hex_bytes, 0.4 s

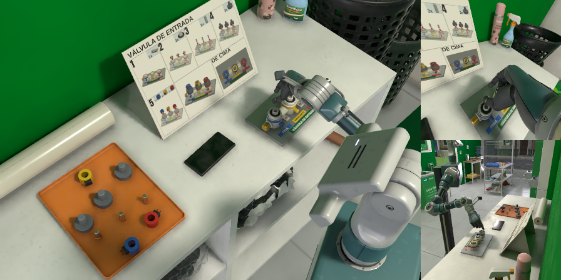R 204 1106 965, -43 89 15, 22 -6 97, 14, tips 15 26 124, 15 67 126, 6 44 74, -9 40 66, -21 39 60. Base. Camera 2127, 0 81 58, 100 -1 0

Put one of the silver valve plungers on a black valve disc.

A7946498192C93A643DBE800800800800800800800800800800800800800800800800800800
